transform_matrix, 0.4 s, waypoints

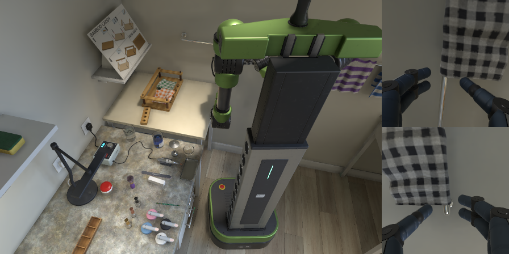R 552 -70 374, 96 -26 -5, 4 -1 100, 40, tips 0 -29 145, 12 28 147, -12 28 146. L 606 120 370, 96 -27 0, 0 0 -100, 45, tips 0 31 146, 12 -31 147, -12 -31 147. Base. Camera -855 403 1219, 68 -2 -73, -2 -100 0
right matrix: 0.265 0.044 0.963 0.552 0.964 -0.013 -0.264 -0.070 0.001 0.999 -0.046 0.374; gripper: 0.040; thumb: 0.000 -0.029 0.145; index: 0.012 0.028 0.147; middle: -0.012 0.028 0.146
left matrix: -0.267 -0.001 0.964 0.606 -0.964 -0.003 -0.267 0.120 0.003 -1.000 0.000 0.370; gripper: 0.045; thumb: 0.000 0.031 0.146; index: 0.012 -0.031 0.147; middle: -0.012 -0.031 0.147
base: 0.000 0.000 0.000

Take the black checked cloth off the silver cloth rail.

right matrix: 0.265 0.150 0.953 0.613 0.964 -0.044 -0.261 -0.086 0.003 0.988 -0.156 0.371; gripper: 0.038; thumb: 0.000 -0.028 0.145; index: 0.012 0.027 0.147; middle: -0.012 0.027 0.146
left matrix: -0.267 -0.001 0.964 0.665 -0.964 -0.003 -0.267 0.105 0.003 -1.000 0.000 0.369; thumb: 0.000 0.032 0.146
